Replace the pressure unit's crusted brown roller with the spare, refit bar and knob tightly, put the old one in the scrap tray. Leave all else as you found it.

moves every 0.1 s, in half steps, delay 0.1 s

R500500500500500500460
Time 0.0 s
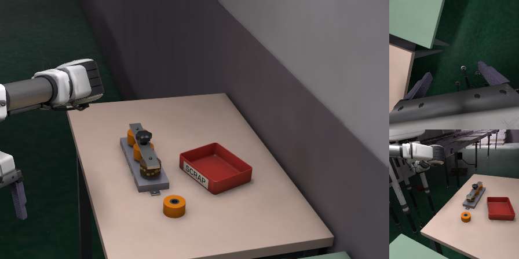C528 R424672477514599492437502423110e447638563

R505500511500502500460
R511502528502506499460
R521504550503512501500
R531506574504518500460
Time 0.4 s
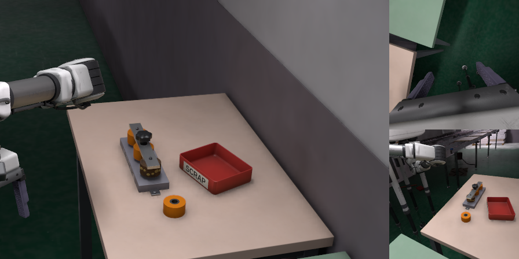C528 R426672481514599492434503425094e447639566

R538508591504522500473e496504601
R540508596505522502500e489506610
R539506599505522502500e479502612
R541508600505524502500e474508610
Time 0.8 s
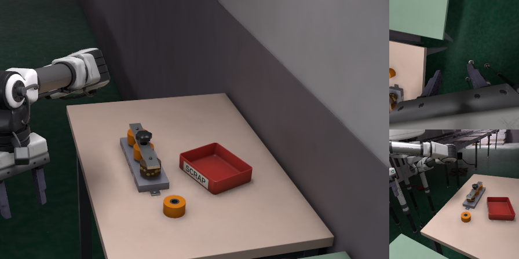C528 R433674500511599493423504436060e447641586

R541508600504524500500e463500609
R541508600504524500500e459506604
R541508600507524501500e452502598
R541508600505524502500e449508591
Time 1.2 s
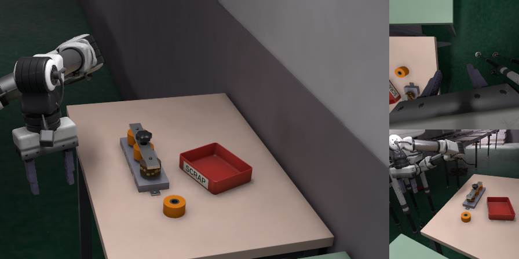C528 R441675519509599494414505449060e440642609

R541508600505524502500e440500585
R541508600505524502500e442506578
R541508600505524502500e437500572
R541508600504524500500e439504562
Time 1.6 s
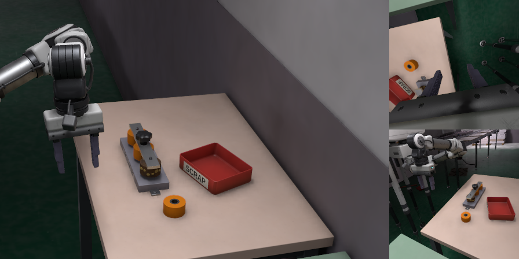C528 R451677543506600496406504467060e428644627

R539508601504524500500e437500556
R541508598505524502500e442500548
R541508598505524502500e443490539
R541508600503524503500e447492533
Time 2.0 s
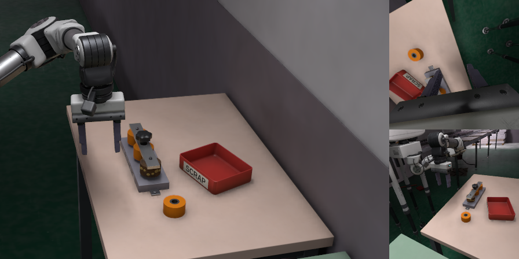C528 R459679564504600497401504485060e415644640

R541508600503524503500
R541508600503524503500e462504524
R540508596503524501500e464494517
R538506591503524501500
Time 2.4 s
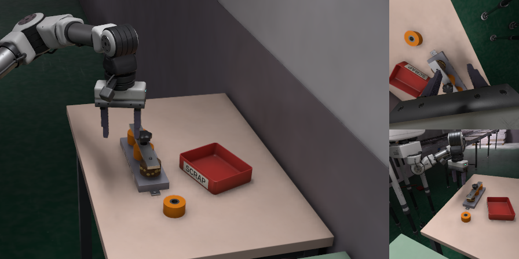C528 R468681585501600498400501502060e405644646

R531506576503520501500
R522506554503512501500
R512502530503506501500
R505500511
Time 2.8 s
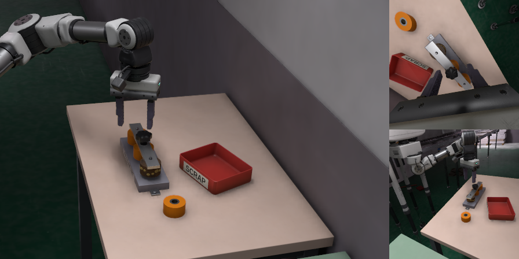C528 R474682599500600499401500514060e401646649

hold
hold
hold
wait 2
R501502502500514500492e493484499
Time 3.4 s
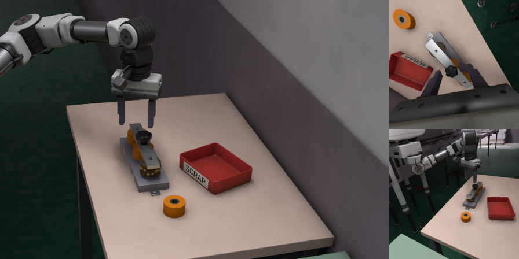C528 R474682600500600500401500515060e401646649

R504502505500528500500e490478498
R506504508502546499500
R508508510499562498500
R509510511500570500500e501506502
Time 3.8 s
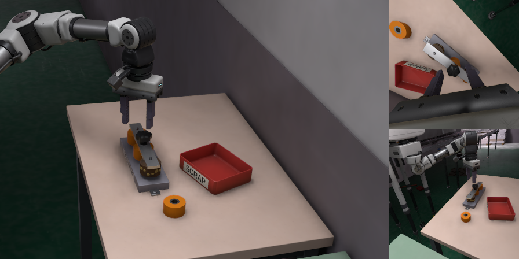C528 R475682601500600500406500534052e400644648

R509508511502572499500e497490499
R509508511502574499500
R509510511500574500500
R508512508500566500500e503510501
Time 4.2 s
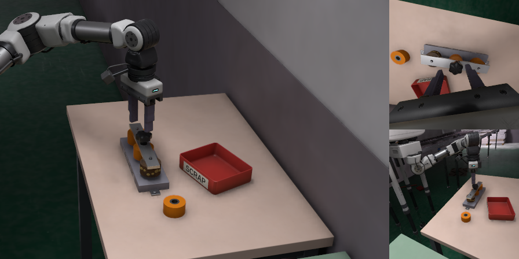C528 R477685604500600500441500581052e401645649

R504512505500554500500e495488498
R504522505502532499500e494492500
R505536507e497506503
R504542505
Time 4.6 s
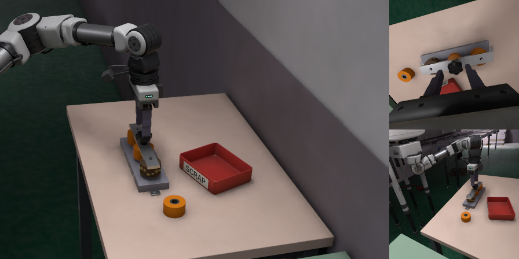C528 R478689605500600500470500595052e401646649

R501536502
R499520498
hold
R500500500
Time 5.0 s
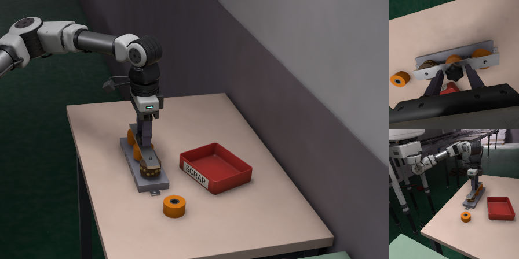C528 R478695605500600500470500595052e400649650

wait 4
R501502502
R502504504500502500460
R501504502500502500460
R500502500500500500460
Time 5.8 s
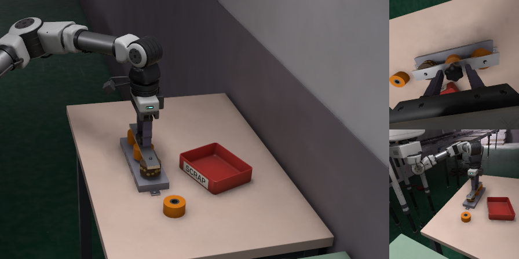C528 R478695606500600500471500596052e400649650

R500500500500500500460
R500500500500500500466
hold
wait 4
R500500500500474500500
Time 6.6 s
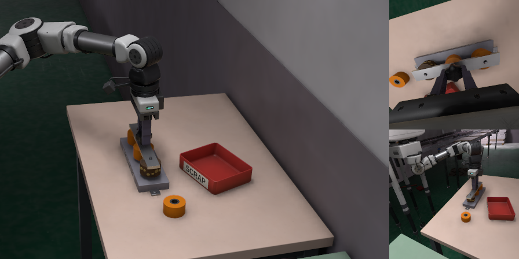C528 R478695606500600500471500596033e400649650

R500500500500444500500
R500500500498420501500
R500500500497404499500
R500500500497396499500
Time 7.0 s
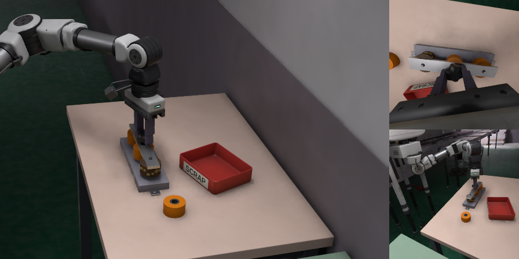C528 R478695606500600501433500574033e400647650

R500500500497392499500
R502500499497392499500
R502500499497394499500e495488498
R502500499497394499500e495504504
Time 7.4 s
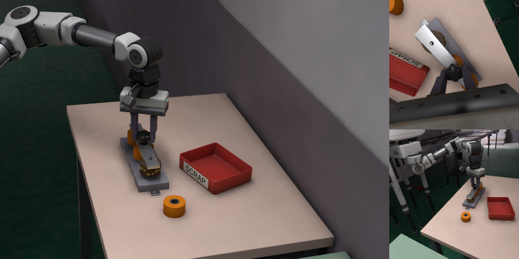C528 R478695606500600501400500504033e399641648

R502500499497394497500
R502500499497394497500e496500502
R502500499497392497500e497506503
R504500498497392497500
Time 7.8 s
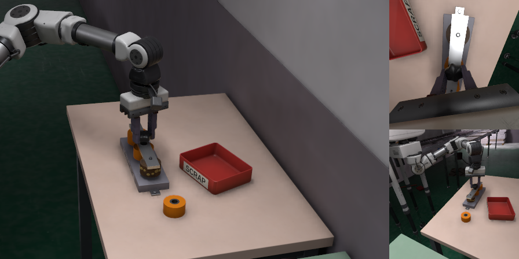C528 R478695606499600501426500433033e399640648

R504500498497394497500e497504503
R504500498498394496500e496508506
R504500500498392496500e495504504
R504500500498392494500e495506504
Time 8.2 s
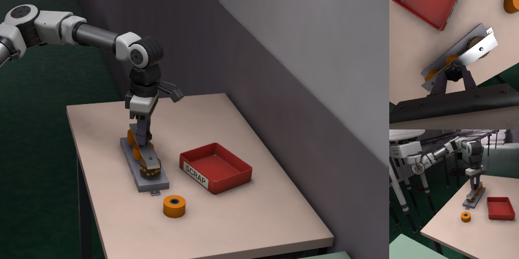C528 R478695606498600501495501400033e399640648

R504500500498394496500
R504500500498394496500e495504504
R503500501500392496500e496510506
R503500501500392496500
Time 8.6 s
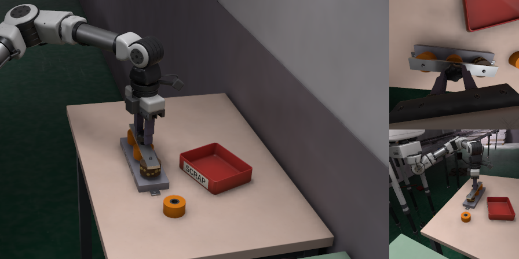C528 R478695606498600500567501426033e399640647

R503500501500394496500e495504504
R503500501500394496500e497506503
R503500501500394496500
R503500501501392497500e496498502
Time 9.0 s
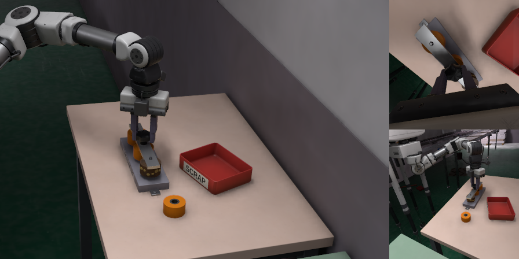C528 R478695605499600500599501485033e399641648

R503500501501396497500e497504503
R501500502501410497500
R501500502501430497500
R501500502501460497500
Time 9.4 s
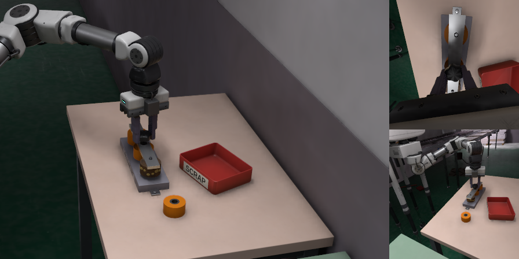C528 R478695606499600499579501561033e398639648

hold
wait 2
R501500502501500497515
hold
hold
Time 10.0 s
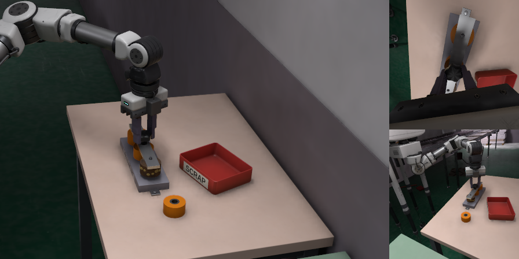C528 R478695606500600499572501569033e398638647

hold
hold
hold
R500500500500514500500
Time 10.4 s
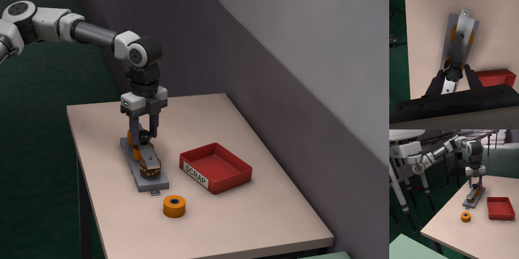C528 R478695606501600500572500569048e398638647

R500500500500540500500
R500500500502570499500
R500500500502592499500
R500500500502606499500e510536509
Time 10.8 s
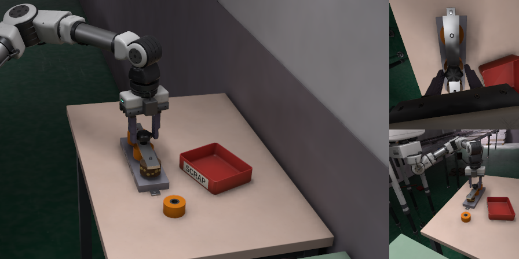C528 R478695606501600500592499539048e398640648

R500500500502610499500
R500500500503610501500
R500500500503610501500
R500500500500610500500
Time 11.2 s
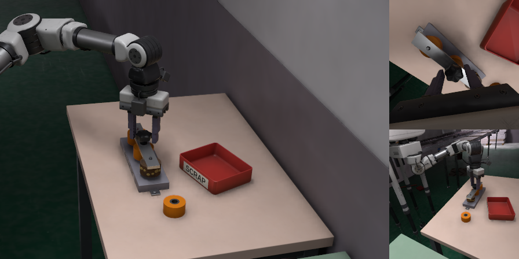C528 R478695606500600500592500461048e400646650

R500502500500610500500
R500500500502610499500
R500500500502610499500
R500500500502610499500e500500500
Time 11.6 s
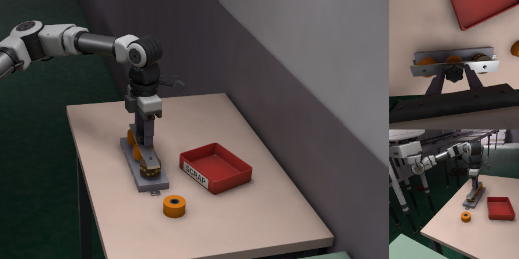C528 R478695606501600500535500406048e401651650

R500500500500610500500
R500500500502610499500
R500500500502610499500e500502500
R500500500502612499500e498484496
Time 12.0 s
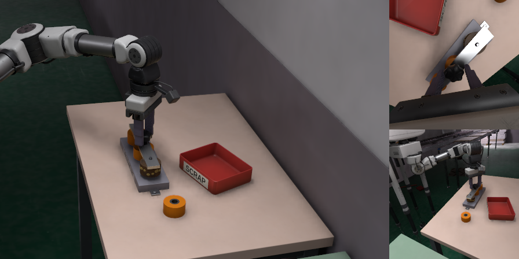C528 R478695606501600500456500410048e401653651

R500498500503612501500
R500500500501610502500
R500502500500610500500e498498501
R500502500500610500500e496488500
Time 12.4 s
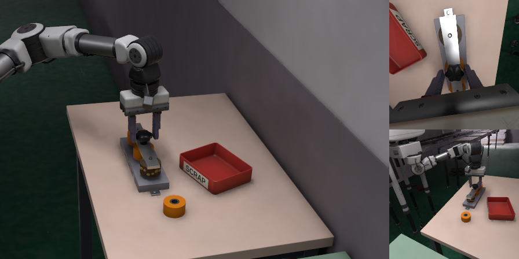C528 R478695606500600500405500470048e402653650

R498498501502610499500
R500500500502610499500
R500500500502610499500e501492497
R500500500502610499500
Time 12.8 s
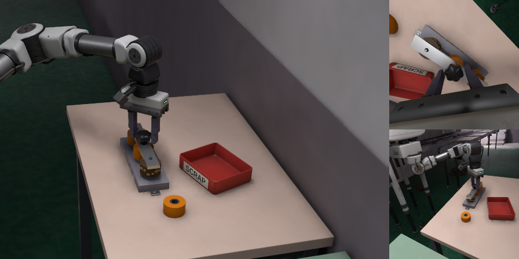C528 R478695606500600500413500548048e401653651

R500498500502610499500
R500502500500610500500e504502498
R500500500503610501500e496488500
R500498500502602499500
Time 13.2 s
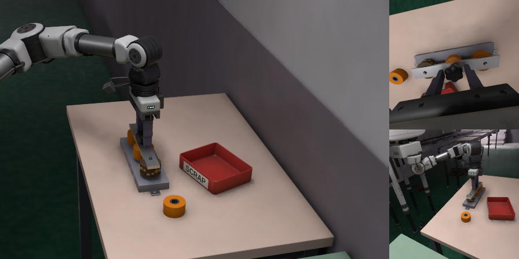C528 R478695606500600500475500597048e401653651

R500500500500584500500
R501502502500556500500
R500500500502526499500
hold
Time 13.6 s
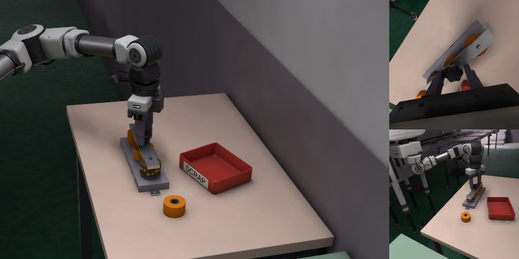C528 R478695606500600500527500596048e401654651

hold
R500500500500500500460
R500500500500500500460
R500500500500500500460
hold
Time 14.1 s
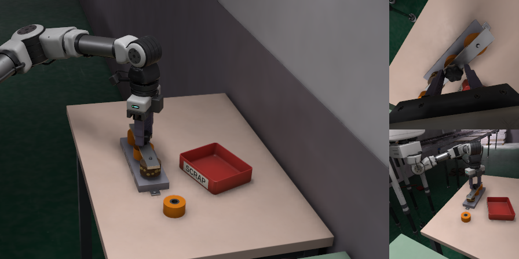C528 R478695606501600500528499596048e401654651

R500500500500500500460
R501500502500498500490
R501500502500484500490
R501500502500460500490
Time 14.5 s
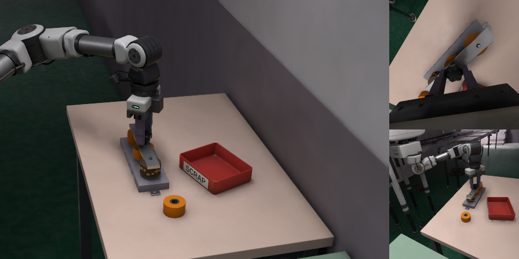C528 R478695606501600500527500596038e401654651

R501500502498432501500
R501500502498406501500e494474496
R500500500498392501500
R500500500498388501500
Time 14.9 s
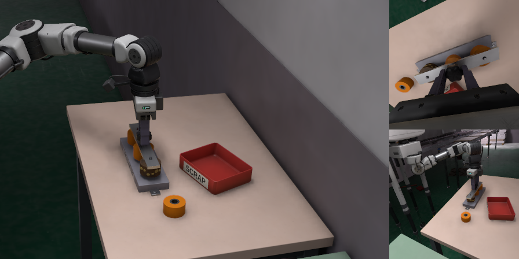C528 R478695606500600501473499596038e401650650

R500500500496390500500
R500500500496390500500
R502500499496390500500
R502500499495390498500
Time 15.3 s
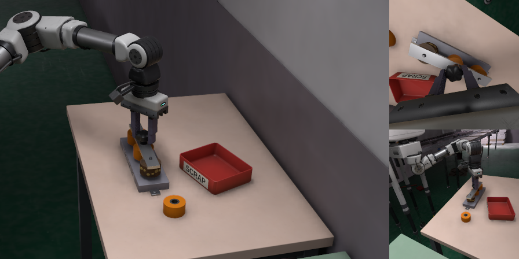C528 R478695606500600502411499546038e400644649

R502500499497390497500
R502500499497390497500e494498502
R502500499497390497500
R502500499497390497500e493500503
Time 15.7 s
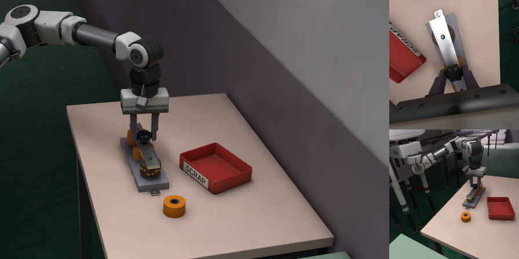C528 R478695606499600501405499468038e399640648

R502500499498388496500e497506503
R502500499498390496500
R502500499498390496500e496510506
R503500501498390496500
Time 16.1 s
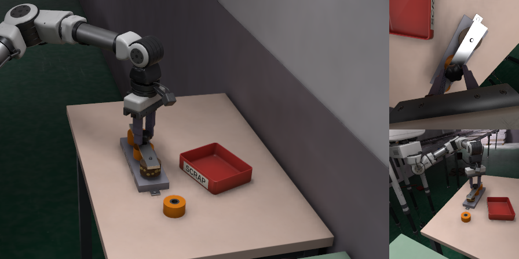C528 R478695606499600500458500409038e399639647

R503500501498390496500e495504504
R503500501500390496500e495504504
R502500499500388496500
R503500501500388496500e496500502
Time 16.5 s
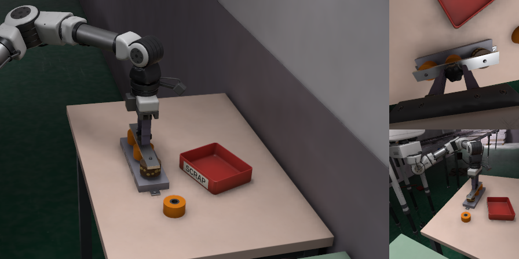C528 R478695606499600500537500407038e399641648

R503500501501390497500e498510505
R503500501499390498500
R503500501499390498500e496500502
R503500501499390498500e496500502
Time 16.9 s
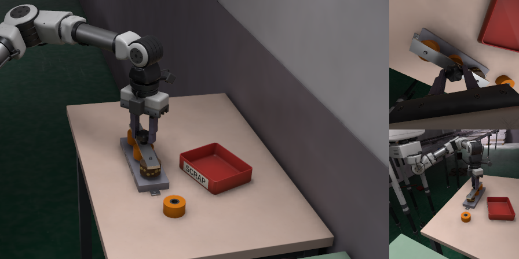C528 R478695606499600500593501463038e399640648

R503500501499390498500e495490498
R503500501499390498500e498500501
R503500501499398498500e499504503
R503500501499416498500
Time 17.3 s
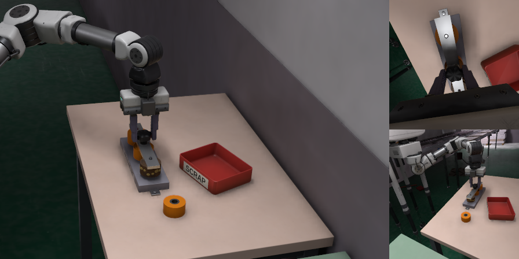C528 R478695606500600500591500541038e398640648

R502500499499444498500
R502500499499474498500
hold
hold
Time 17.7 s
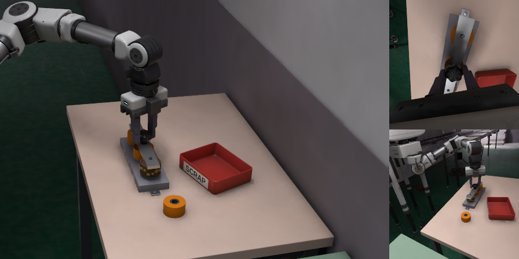C528 R478695606500600500572500569038e398638647

R503500501499500498510
hold
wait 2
R500500500
hold
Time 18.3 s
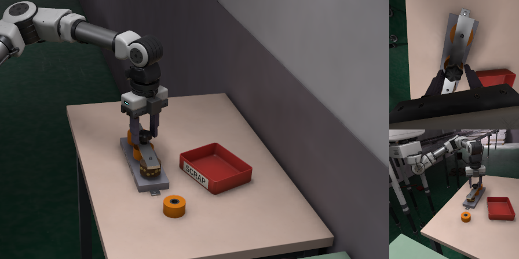C528 R478695606500600500572500569048e398638647

R500500500500506500500
R500500500502528499500
R500500500502554499500
R498500501500582500500
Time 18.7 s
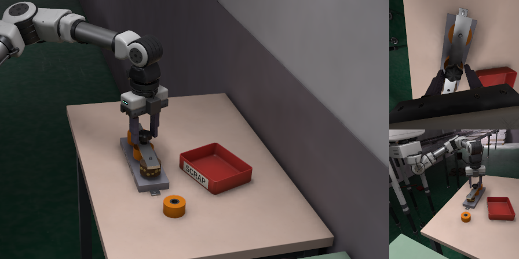C528 R478695606501600500578499563048e398638647

R500500500500600500500
R500500500502608499500e509532507
R500500500502610499500
R500500500502610499500
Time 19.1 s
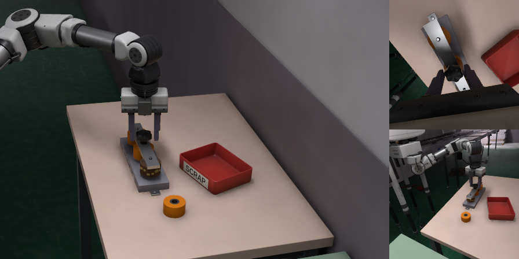C528 R478695606501600500600499500048e399644649

R500500500502610499500
R500500500502610499500
R500502500503610501500e510528502
R500500500503610501500
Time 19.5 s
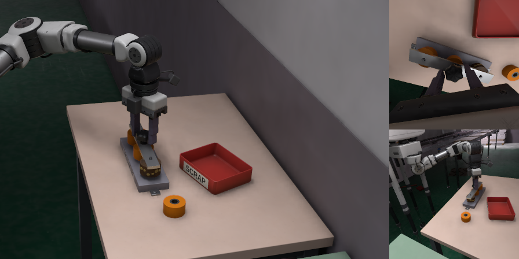C528 R478695606501600500569499428048e400649650

R500500500502610499500e500500500
R500500500500610500500
R498500501500610500500
R500502500500612500500e499508503
